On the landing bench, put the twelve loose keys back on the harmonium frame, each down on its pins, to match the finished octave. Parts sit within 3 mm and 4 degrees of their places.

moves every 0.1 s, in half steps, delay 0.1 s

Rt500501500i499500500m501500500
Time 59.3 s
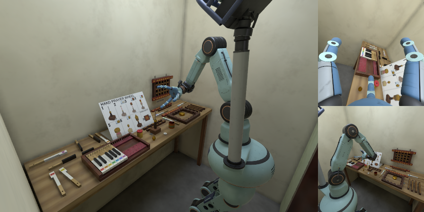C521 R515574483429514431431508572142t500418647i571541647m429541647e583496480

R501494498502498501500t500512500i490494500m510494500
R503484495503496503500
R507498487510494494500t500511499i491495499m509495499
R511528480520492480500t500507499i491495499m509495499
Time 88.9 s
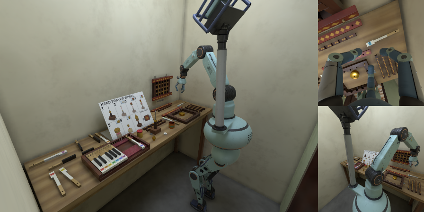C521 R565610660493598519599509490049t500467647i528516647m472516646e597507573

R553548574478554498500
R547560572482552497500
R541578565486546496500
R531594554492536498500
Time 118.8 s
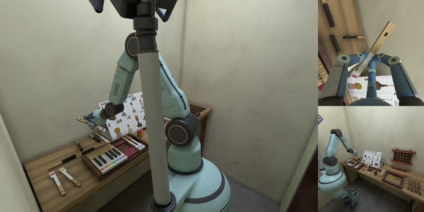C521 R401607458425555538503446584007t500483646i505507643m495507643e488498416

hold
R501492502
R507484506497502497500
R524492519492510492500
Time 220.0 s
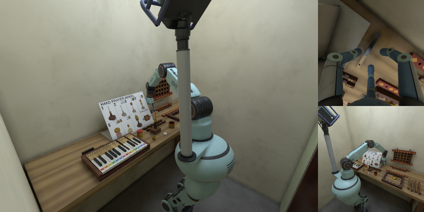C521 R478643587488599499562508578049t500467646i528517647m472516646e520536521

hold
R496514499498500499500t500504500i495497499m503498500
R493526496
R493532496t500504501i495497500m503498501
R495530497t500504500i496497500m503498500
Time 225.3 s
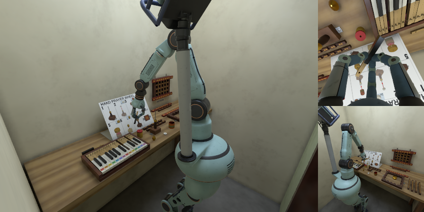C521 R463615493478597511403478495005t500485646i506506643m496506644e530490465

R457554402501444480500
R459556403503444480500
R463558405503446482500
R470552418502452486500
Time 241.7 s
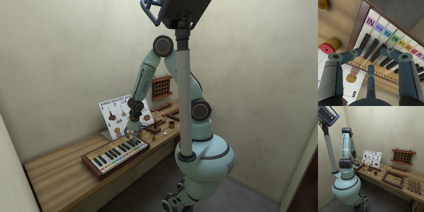C521 R464636461487598513433501426051t500467647i529517646m471517646e511498457

R483480479483514516500t500471500i525515500m475515500
R474470473477520523500t500463500i532518500m468518500
R463454469473528532500t500468500i525515501m475514501
R454438471471534540500t500483500i519511499m481511499
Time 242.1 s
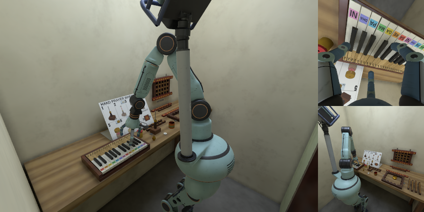C521 R459631456474596502425481436118t500432648i557533648m443533648e516495457

R447422482469538546500t500493499
R446412494470540550500t500496499
R446402509472542551500
R453402521477538548500t500499500
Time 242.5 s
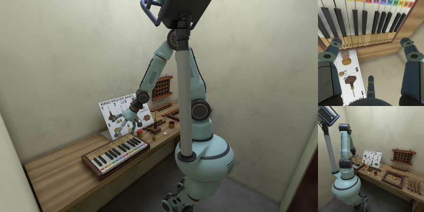C521 R446612453441581495425443468142t500418647i571541647m429541647e528489457

R464408528483534543500
R475422531487528534500
R486446523492520523500
R492468514496512515500
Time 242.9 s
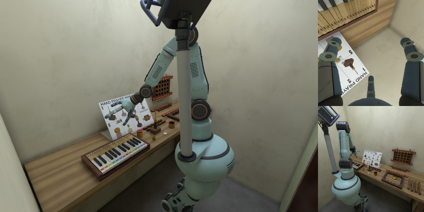C521 R439592460420560503440421493142t500418647i571541647m429541647e540485457

R496486507498506508500
hold
hold
hold
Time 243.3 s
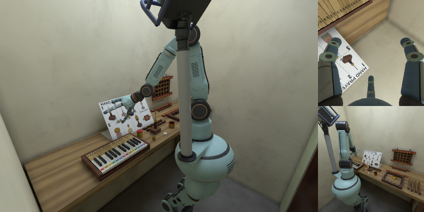C521 R438589461418556505443418497142t500418647i571541647m429541647e542485456

hold
hold
hold
hold
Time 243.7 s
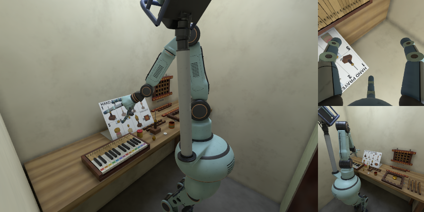C521 R438589461418556505443418497142t500418647i571541647m429541647e542485457

hold
hold
hold
hold
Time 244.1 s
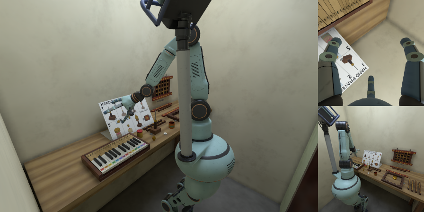C521 R438589461418556505443418497142t500418647i571541647m429541647e542485457

done
